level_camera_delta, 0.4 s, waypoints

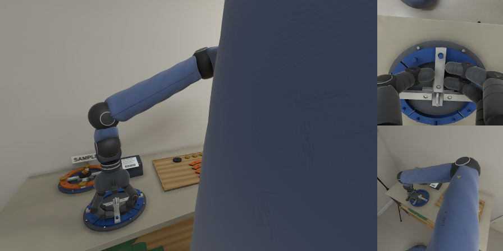R -267 466 514, -1 100 -1, -91 -1 -42, 16, tips 0 -21 159, 15 18 160, -15 18 160. Base. Camera 491, 0 26 97, 100 1 0

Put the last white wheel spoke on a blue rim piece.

R507471506500497500502t500500500i500502500m500502500 B500500500
